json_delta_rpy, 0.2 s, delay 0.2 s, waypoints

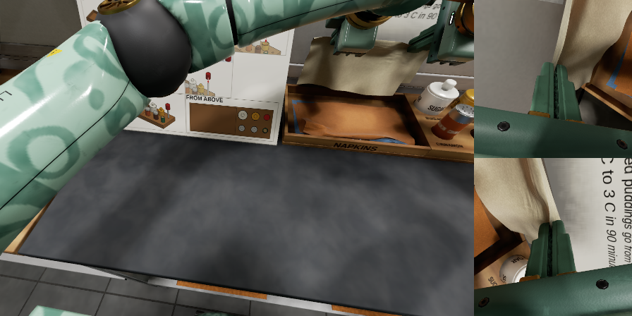R 687 -277 170, 71 1 -70, 70 -1 71, 2. L 684 -123 174, 72 0 -69, -69 0 -72, 2. Base. Head 8 54. Camera 212 10 384, 58 9 -81, 15 -99 0

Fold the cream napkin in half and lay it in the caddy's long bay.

{"right": {"position": {"x": -1.2, "y": -0.5, "z": -6.7}, "rotation": {"roll": 0.0, "pitch": 0.7, "yaw": -0.1}, "grip": 0.00}, "left": {"position": {"x": -1.0, "y": -1.5, "z": -7.7}, "rotation": {"roll": -0.2, "pitch": 0.5, "yaw": 0.0}, "grip": 0.00}, "base": {"forward": 0.0, "left": 0.7, "turn_left": 0.0}}
